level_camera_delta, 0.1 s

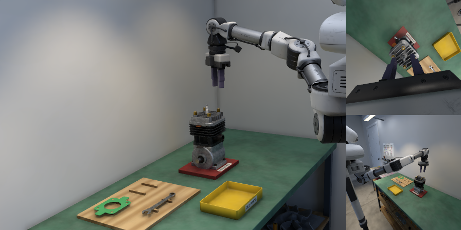R 159 334 1771, -1 100 0, 44 1 -90, 36. Base. Camera 680, -1 25 97, 100 6 0

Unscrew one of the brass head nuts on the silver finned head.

R500508500500499500488 B500500500
